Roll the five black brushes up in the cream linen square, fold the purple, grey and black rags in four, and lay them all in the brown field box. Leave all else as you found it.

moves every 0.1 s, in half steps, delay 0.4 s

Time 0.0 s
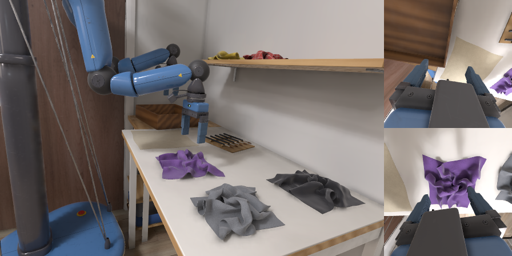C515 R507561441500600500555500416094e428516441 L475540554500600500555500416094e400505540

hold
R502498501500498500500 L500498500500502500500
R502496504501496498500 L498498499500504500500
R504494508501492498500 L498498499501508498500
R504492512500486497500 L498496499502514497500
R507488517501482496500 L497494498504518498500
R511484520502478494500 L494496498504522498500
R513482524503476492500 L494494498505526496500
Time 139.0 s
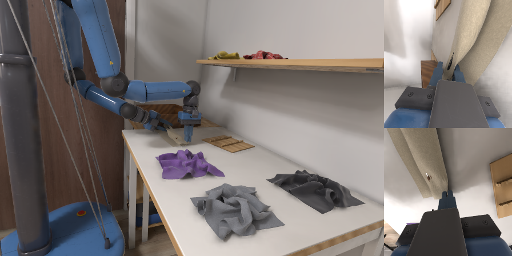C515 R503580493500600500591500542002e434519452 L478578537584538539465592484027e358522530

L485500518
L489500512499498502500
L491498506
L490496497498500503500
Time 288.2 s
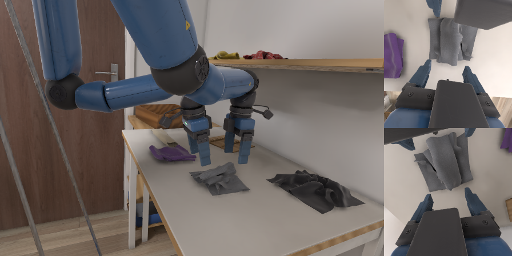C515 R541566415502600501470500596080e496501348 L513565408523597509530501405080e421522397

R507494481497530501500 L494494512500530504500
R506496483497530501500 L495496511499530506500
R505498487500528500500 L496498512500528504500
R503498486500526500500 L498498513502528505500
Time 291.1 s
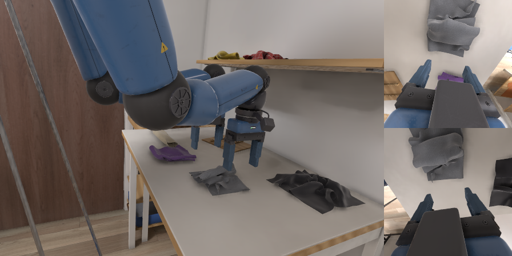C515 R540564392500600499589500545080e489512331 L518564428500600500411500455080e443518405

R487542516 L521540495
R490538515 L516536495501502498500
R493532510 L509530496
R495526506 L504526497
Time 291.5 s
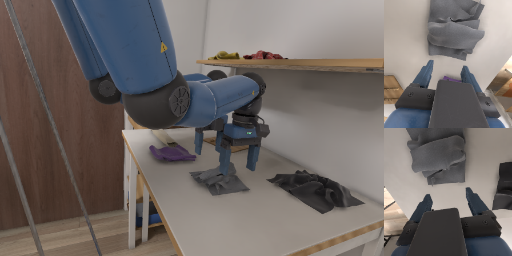C515 R538569395500600499590501544084e489512332 L521569428499600500410499457070e445518405

R495522504 L502522496
R498520504 L502520496
R498518504 L502520496
R498516504 L501516498
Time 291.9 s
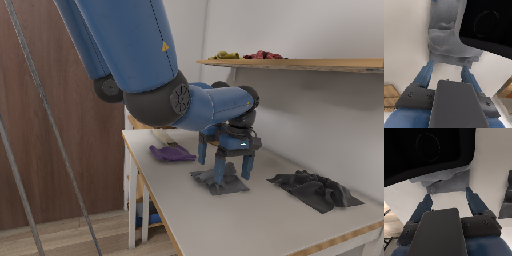C515 R536577397499600499590501543084e489512334 L524577427500600501409500458070e447517405

R499512502 L501512498
R500506500 L501508498
hold
hold
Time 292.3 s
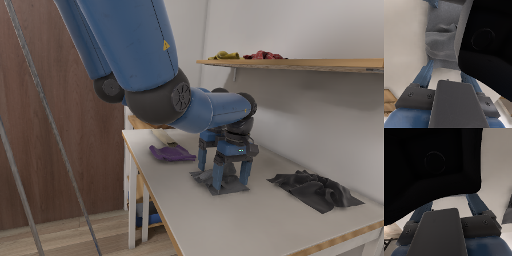C515 R536582398499600500590501543084e489511335 L525582426500600501409500458070e448517405

hold
R500502500 L500502500
R500506500 L500506500
L500508500
L500506500
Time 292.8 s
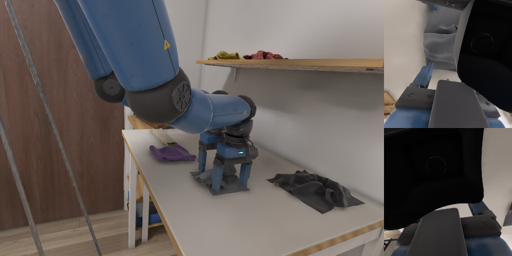C515 R536583398499600500590501543084e489511335 L525583426500600501409500458070e448517405

R500500500 L500504500
R498502499 L500506500
R498504499
R500504500 L498506499
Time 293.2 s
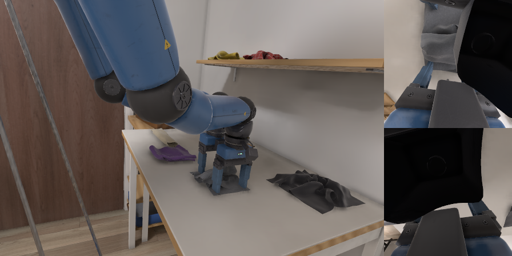C515 R536584398499600500590501543084e490511335 L525585426500600501409500458070e448517405

L497506501
R501502498
R502504496 L496506503
R502504492 L494506504
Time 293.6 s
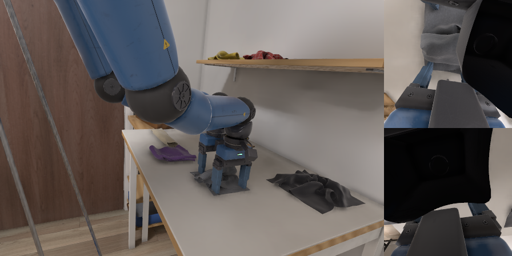C515 R536584398500600500590500543084e489511335 L525585426500600501409500458070e448516405

R501502489 L492506507
R503504486 L491506509
R504504484 L488506510
R506504480 L488506510
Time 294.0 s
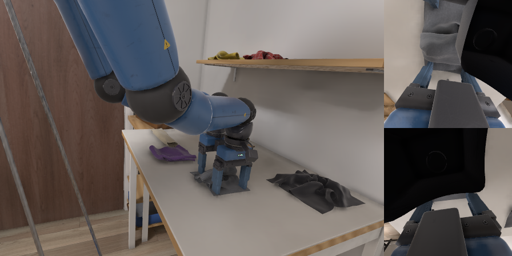C515 R536585398499600500590501543084e490511335 L525585426500600501409500458070e448517405

R505504478 L487506512
R506504476 L486506513
R506504476 L486506513
R505504473 L486506515
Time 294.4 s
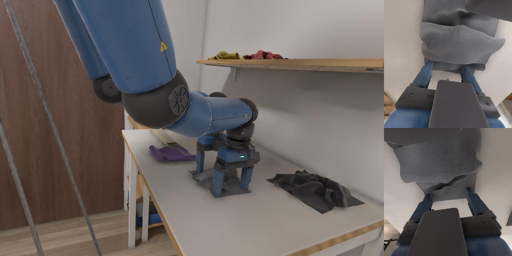C515 R536585395499600500590501543084e489512333 L523585428500600500409500458070e447517405

R505504473 L484506514
R506504474 L484506514
R506506474 L484506514
R505504473 L486506513
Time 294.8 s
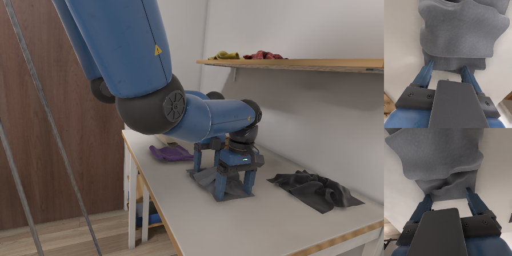C515 R537585390499600500590501543084e488514329 L521585430500600500409500458070e445517406

R504504475 L486508513
R505504478 L487508512
R505504478 L487506512
R505504482 L487506512
